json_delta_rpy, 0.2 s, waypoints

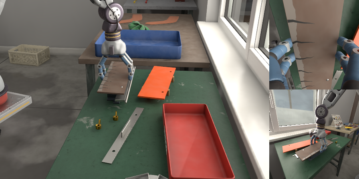R 655 -341 67, 3 -5 -100, 28 -96 5, 91, tips 18 -50 148, 18 57 148, -18 57 148, -18 -49 147. Base. Camera -381 -846 532, 84 35 -42, 38 -92 0

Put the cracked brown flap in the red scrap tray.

{"arm": {"position": {"x": 0.2, "y": -0.2, "z": 7.4}, "grip": 0.60, "thumb": {"thumb_x": 0.0, "thumb_y": 7.2, "thumb_z": 0.1}, "index": {"index_x": 0.0, "index_y": -15.1, "index_z": 1.4}, "middle": {"middle_x": 0.0, "middle_y": -18.8, "middle_z": 1.0}, "ring": {"ring_x": 0.0, "ring_y": 20.9, "ring_z": -2.0}}, "base": {"forward": -0.2, "left": -0.1, "turn_left": 0.0}}
